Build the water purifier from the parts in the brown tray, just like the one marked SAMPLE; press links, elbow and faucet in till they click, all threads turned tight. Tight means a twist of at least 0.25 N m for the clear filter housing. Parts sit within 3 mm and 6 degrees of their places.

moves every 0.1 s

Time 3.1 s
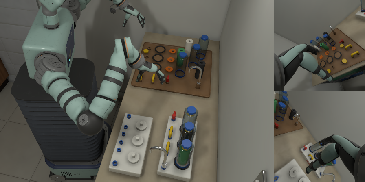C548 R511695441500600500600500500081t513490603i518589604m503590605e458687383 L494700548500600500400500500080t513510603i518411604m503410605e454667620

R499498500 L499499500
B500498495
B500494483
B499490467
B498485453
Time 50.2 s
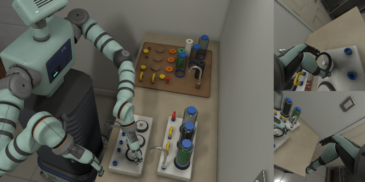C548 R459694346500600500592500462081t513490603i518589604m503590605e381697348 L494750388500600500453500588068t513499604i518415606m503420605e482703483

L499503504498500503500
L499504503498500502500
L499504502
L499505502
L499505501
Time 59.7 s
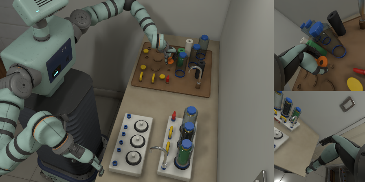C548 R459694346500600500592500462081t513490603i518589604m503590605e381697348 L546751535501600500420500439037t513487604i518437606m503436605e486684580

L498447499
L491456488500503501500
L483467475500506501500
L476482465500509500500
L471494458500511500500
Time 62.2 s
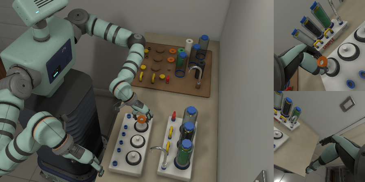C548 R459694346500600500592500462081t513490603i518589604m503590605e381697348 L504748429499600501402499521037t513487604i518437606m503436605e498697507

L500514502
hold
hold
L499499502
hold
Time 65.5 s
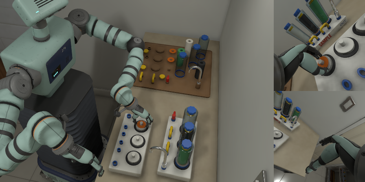C548 R459694346500600500592500462081t513490603i518589604m503590605e381697348 L504756429499600499402499521042t513489604i518435606m503434605e497703508

Lt500502500i500495500
hold
Lm500499500
hold
hold
L499497502
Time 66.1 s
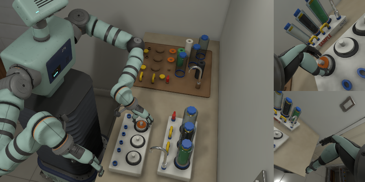C548 R459694346500600500592500462081t513490603i518589604m503590605e381697348 L504755429499600499402499521048t513492604i518430606m503431605e497703508

L499487502
L499475501t500502500i500497500m500497500
L499463501t500503500m500496500
L499454504
L499457517500497500500
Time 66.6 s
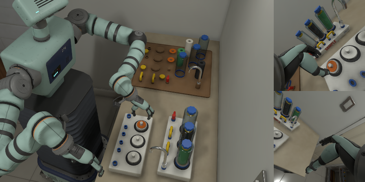C548 R459694346500600500592500462081t513490603i518589604m503590605e381697348 L504738430499600498402499521054t513494604i518428606m503427605e499694509

L499467532500495500500
L498482544500493500500
L498494552501491500500
L498499555501490501500
L497500556501490501500
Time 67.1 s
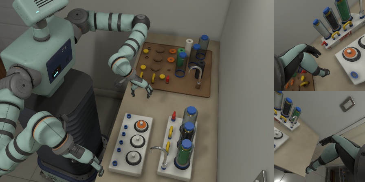C548 R459694346500600500592500462081t513490603i518589604m503590605e381697348 L503732453499600497400500508054t513494604i518428606m503427605e503684527

L498500556501490500500e499491543
L499499555501490500500e496493543
L501500555501490501500
L505501556501490501500
L509500556501490500500
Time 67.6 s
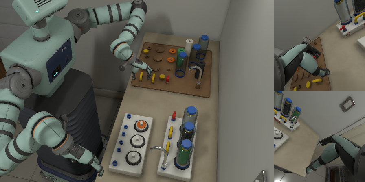C548 R459694346500600500592500462081t513490603i518589604m503590605e381697348 L505732485500600497401499488054t513494604i518428606m503427605e500678553

L511500554501490500500
L515500553501490501500
L519500552501490500500
L522499550501489500500
L525499548501490500500
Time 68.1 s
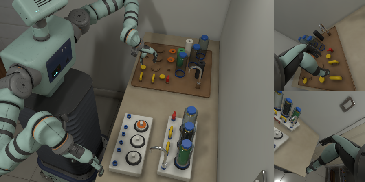C548 R459694346500600500592500462081t513490603i518589604m503590605e381697348 L515732513499600498405499469054t513494604i518428606m503427605e486674578

L528499546501490500500
L531499544501490499500
L533499542501491499500
L534499541501491500500
L535498540500490500500
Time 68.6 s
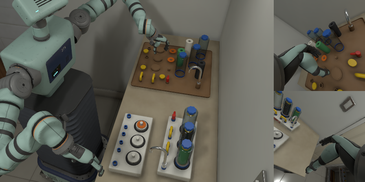C548 R459694346500600500592500462081t513490603i518589604m503590605e381697348 L531732535499600499411499454054t513494604i518428606m503427605e476671589

L535499539500491499500
L535500539501491499500
L533503538501491499500
L524520527500493499500
L514538515500496499500
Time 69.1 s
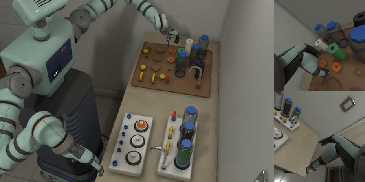C548 R459694346500600500592500462081t513490603i518589604m503590605e381697348 L550739555500600499421499439054t513494604i518428606m503427605e476673589

L506548506
L501549500
L498540498
L498528499
L498514500
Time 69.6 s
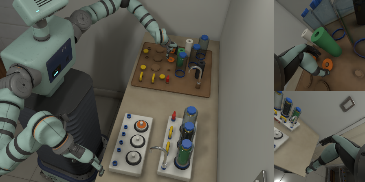C548 R459694346500600500592500462081t513490603i518589604m503590605e381697348 L551759556500600500421500439054t513494604i518428606m503427605e480684586

hold
L499499499
L499499499
hold
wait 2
L498498499
